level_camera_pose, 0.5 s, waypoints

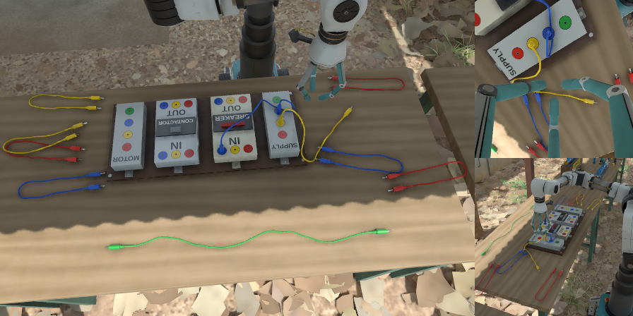R 194 711 538, 1 100 -1, 83 0 56, 26, tips 0 -19 200, 17 10 200, -16 10 199. Base. Camera 876, -2 90 44, 100 2 0
R549678385501600499583500556026t500500500i500500500m500500500 B500500500

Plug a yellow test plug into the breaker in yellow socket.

R566685387501600500493500600026m499500500 B500501500
